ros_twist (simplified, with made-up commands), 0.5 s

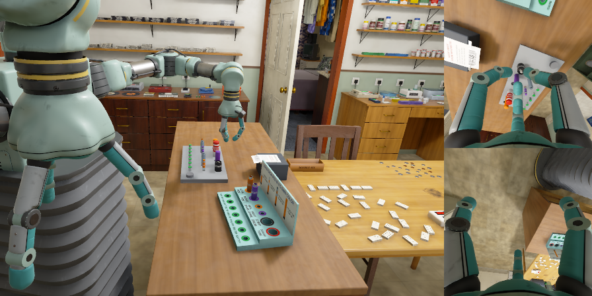R 379 -358 381, 0 0 -100, 0 100 0, 142, tips 0 -82 147, 71 41 147, -71 41 147. L 439 487 190, 1 0 -100, -42 -91 0, 23, tips 0 20 146, 17 -10 147, -17 -10 147. Base. Camera 579 -617 592, -14 92 -37, 98 17 4

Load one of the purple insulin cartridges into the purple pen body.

right_twist: {linear: {x: 0.000, y: 0.001, z: 0.000}, angular: {x: 0.00, y: 0.00, z: 0.00}}
right_gripper: {position: 0.142}
right_thumb: {thumb_x: 0.000, thumb_y: 0.000, thumb_z: 0.000}
right_index: {index_x: 0.000, index_y: 0.000, index_z: 0.000}
right_middle: {middle_x: 0.000, middle_y: 0.000, middle_z: 0.000}
left_twist: {linear: {x: -0.092, y: 0.111, z: -0.035}, angular: {x: 0.00, y: 0.00, z: 0.69}}
left_gripper: {position: 0.023}
left_thumb: {thumb_x: 0.000, thumb_y: 0.000, thumb_z: 0.000}
left_index: {index_x: 0.000, index_y: 0.000, index_z: 0.000}
left_middle: {middle_x: 0.000, middle_y: 0.000, middle_z: 0.000}
cmd_vel: {linear: {x: 0.000, y: 0.000}, angular: {z: 0.000}}
